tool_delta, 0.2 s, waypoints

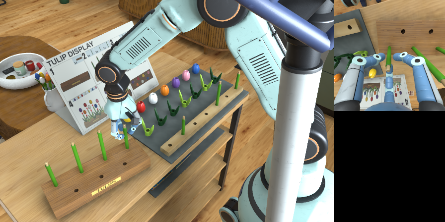R -137 701 660, 3 100 0, -99 3 -11, 21, tips 0 -19 146, 16 9 145, -16 9 145. Base. Camera 833, 0 68 73, 100 0 0

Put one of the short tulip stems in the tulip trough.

R500500500500500500504t500500500i502501501m498501501 B500500500
